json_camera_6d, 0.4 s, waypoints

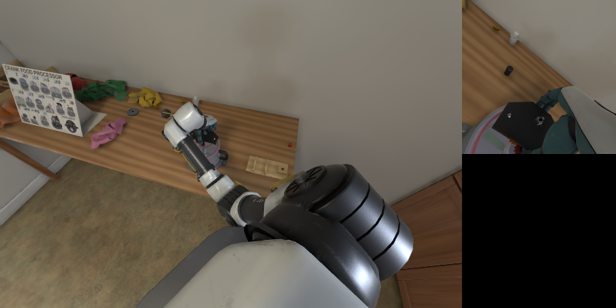R -116 -83 764, -1 60 80, 27 -77 58, 70, tips 15 6 124, 23 91 126, 6 91 125, -10 43 56, -22 42 51. Base. Head -43 53. Camera 690, 0 -61 -80
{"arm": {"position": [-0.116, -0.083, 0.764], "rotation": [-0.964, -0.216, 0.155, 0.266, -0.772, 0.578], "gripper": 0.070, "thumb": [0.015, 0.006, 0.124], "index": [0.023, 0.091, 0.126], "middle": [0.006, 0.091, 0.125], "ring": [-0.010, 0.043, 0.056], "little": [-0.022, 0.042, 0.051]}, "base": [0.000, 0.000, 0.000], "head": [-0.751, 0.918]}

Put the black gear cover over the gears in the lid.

{"arm": {"position": [-0.116, -0.081, 0.767], "rotation": [-0.965, -0.211, 0.156, 0.262, -0.770, 0.582], "gripper": 0.056, "thumb": [0.016, 0.026, 0.123], "index": [0.023, 0.081, 0.126], "middle": [0.006, 0.080, 0.124], "ring": [-0.010, 0.043, 0.056], "little": [-0.021, 0.041, 0.051]}, "base": [0.000, 0.000, 0.000], "head": [-0.749, 0.919]}
